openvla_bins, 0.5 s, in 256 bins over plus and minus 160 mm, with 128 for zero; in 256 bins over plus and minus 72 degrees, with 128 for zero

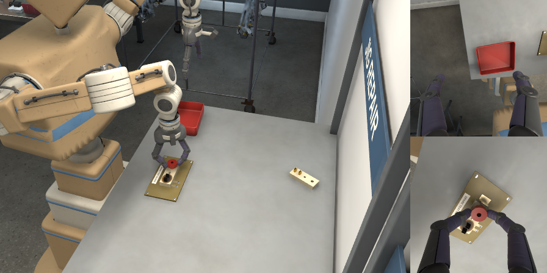R -101 80 1219, -1 77 63, 96 -17 22, 26, tips 0 -21 146, 0 22 146. L -42 -244 1363, 0 77 64, -31 60 -73, 126, tips 0 75 146, 0 -74 147. Base. Camera 1699, 0 -77 -64

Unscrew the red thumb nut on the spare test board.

128 128 127 128 124 123 15 128 147 116 128 105 108 128 128 128 128 128 128 255 128 128 128 128 128 128 128 128 128
